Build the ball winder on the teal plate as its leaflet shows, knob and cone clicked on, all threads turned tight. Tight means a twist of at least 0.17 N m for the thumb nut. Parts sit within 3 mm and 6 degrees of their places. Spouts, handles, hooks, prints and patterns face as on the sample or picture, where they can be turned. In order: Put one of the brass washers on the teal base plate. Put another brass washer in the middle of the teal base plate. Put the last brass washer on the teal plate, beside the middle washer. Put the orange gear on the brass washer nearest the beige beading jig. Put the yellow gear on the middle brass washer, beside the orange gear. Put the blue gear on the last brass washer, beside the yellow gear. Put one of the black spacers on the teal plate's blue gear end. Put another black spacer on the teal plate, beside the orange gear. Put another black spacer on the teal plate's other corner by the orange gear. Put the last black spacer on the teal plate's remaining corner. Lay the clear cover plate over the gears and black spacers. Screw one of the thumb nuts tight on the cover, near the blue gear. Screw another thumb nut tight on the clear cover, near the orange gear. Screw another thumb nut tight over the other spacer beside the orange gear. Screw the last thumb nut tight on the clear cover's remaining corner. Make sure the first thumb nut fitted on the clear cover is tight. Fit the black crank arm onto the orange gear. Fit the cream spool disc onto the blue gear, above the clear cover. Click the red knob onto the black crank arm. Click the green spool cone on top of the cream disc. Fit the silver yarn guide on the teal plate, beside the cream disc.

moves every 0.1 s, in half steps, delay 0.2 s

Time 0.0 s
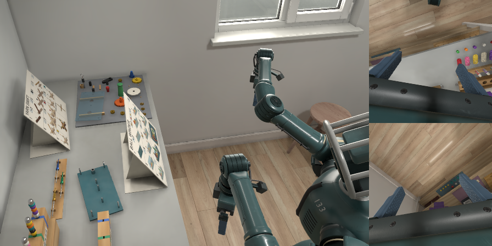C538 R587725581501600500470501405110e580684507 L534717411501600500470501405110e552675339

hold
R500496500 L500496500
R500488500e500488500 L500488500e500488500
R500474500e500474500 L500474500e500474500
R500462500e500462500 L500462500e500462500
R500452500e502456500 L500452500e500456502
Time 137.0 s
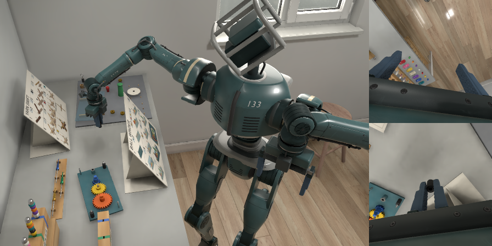C538 R402758569500600501536499593014e461673601 L567676408500600501584500446110e638643415

R537474399500498500500
R537474399500496500500
R537476399
R537476399500498498500
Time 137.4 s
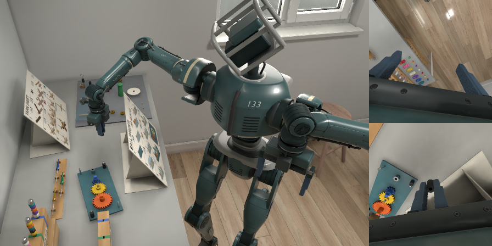C538 R409753547500600501534499594014e457673598 L567676408500600501584500446110e638643415

R537474399498498498500
R536474397498496500500
R536474397
R536474397500498500500
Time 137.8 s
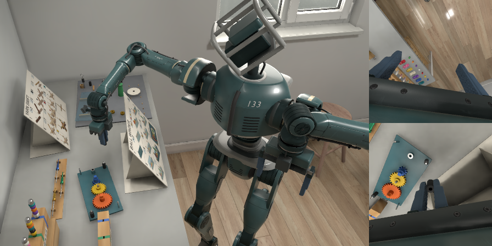C538 R417748526501600501532499595014e450675590 L567676408500600501584500446110e638643415

R537476399500498498500
R537478399500496498500
R536484397
R536496397500498500500e469506408
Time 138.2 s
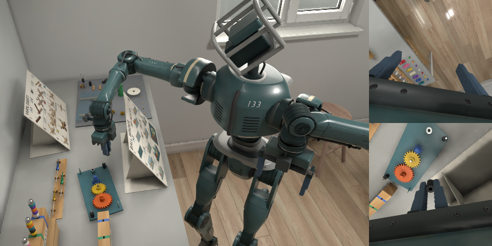C538 R424743504501600501530499595014e441679576 L567676408500600501584500446110e638643415

R535520403500498500500
R531544412498496500500
R526572431
R517590453498498502500
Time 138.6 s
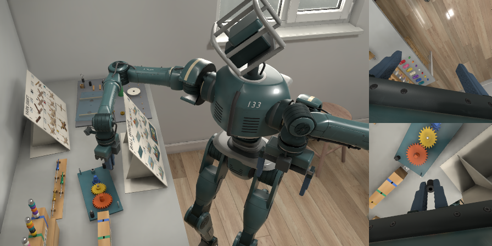C538 R432743483501600501529499596014e435681556 L567676408500600501584500446110e638644415

R510598474500498502500
R504594489500496500500
R500576498
R498554500
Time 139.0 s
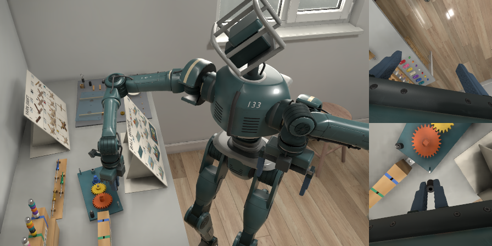C538 R436760472500600501527499596014e434688544 L567676408500600501584500446110e638644415

R500528500
hold
hold
hold
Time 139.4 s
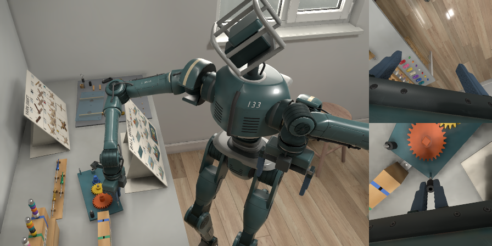C538 R435772472500600501525499597014e435693541 L567676408500600501584500446110e638644415

hold
Re497480492
Re494466491
Re494458487
Re496462485
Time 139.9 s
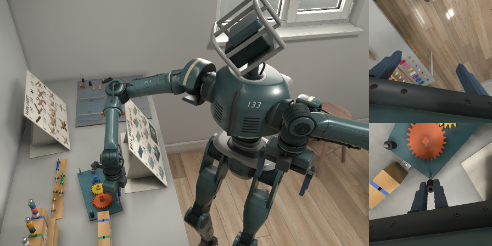C538 R436772472500600501525499597014e434692541 L567676408500600501584500446110e638643415

R500500500e497462480
Re498462484
R500500502e499460480
Re501460478 Le500498500
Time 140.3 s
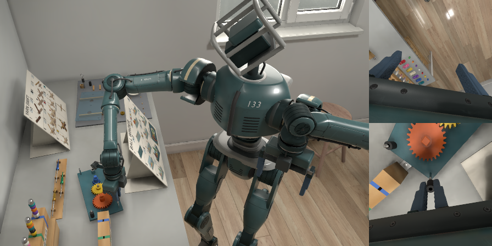C538 R436772472500600501525499597014e433683538 L567676408500600501584500446110e638643415

Re502458473 Le502498500
R500502502e504460475
Re503472483
hold
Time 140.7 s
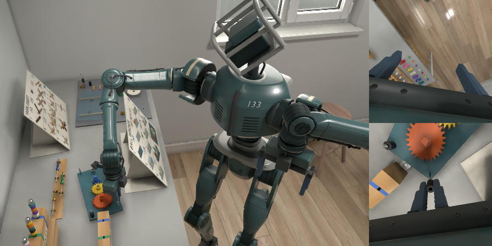C538 R436772472500600501526499597014e434675533 L567676408500600501584500446110e638643415

R500500500
hold
hold
hold
R500504500
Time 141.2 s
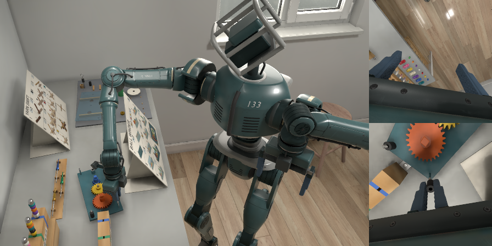C538 R436772472500600501525499597014e434672531 L567676408500600501584500446110e638643415

R498508498
R497512496e500514498
R500512498e498522502
R500510500e499518504
R498510500e498516502
